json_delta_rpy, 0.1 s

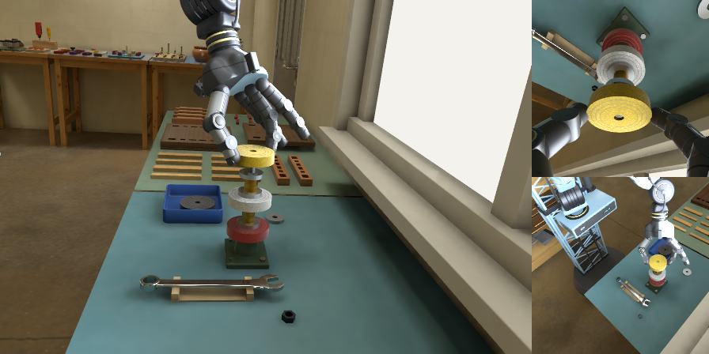R 698 5 218, 30 -36 -88, 77 64 0, 70, tips 0 -49 176, 30 113 166, 0 44 178, -30 112 166. Camera 617 -749 441, 14 93 -34, 99 -12 8

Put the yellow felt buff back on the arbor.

{"arm": {"position": {"x": -0.1, "y": 0.0, "z": -4.9}, "grip": 0.36}}
